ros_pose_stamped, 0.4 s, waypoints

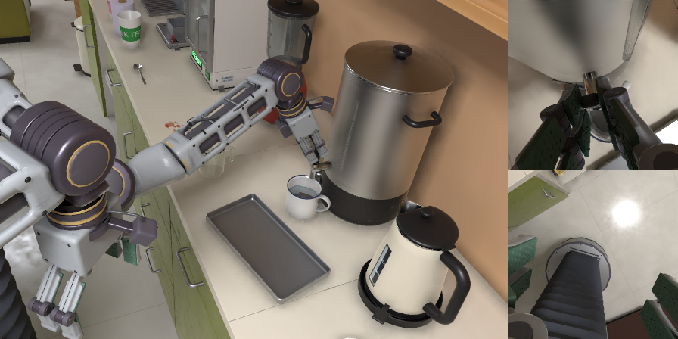R 507 11 343, 0 0 -100, 0 -100 0, 112. L 640 639 187, 37 32 -87, 65 -76 0, 18. Camera 797 -277 873, -24 73 -64, 93 37 8
right_pose: {position: {x: 0.5066, y: 0.0110, z: 0.3433}, orientation: {x: 1.000, y: 0.000, z: 0.000, w: 0.000}}
right_gripper: {position: 0.1119}
left_pose: {position: {x: 0.6405, y: 0.6385, z: 0.1865}, orientation: {x: -0.908, y: -0.335, z: -0.238, w: 0.087}}
left_gripper: {position: 0.0179}

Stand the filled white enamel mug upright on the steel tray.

right_pose: {position: {x: 0.5095, y: 0.0135, z: 0.3422}, orientation: {x: 1.000, y: 0.000, z: -0.001, w: 0.001}}
left_pose: {position: {x: 0.6459, y: 0.6437, z: 0.1845}, orientation: {x: -0.906, y: -0.334, z: -0.246, w: 0.089}}
left_gripper: {position: 0.0329}
